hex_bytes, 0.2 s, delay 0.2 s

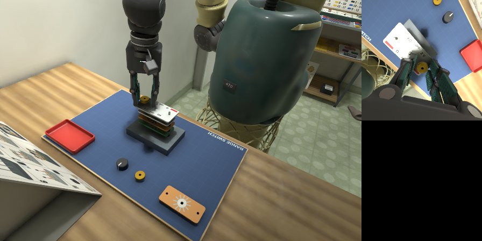R -65 351 497, 0 100 0, -100 0 -2, 33. Camera 1291, 6 65 76, 100 -10 0

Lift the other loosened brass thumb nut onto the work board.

8007FF8008028017C1FF5
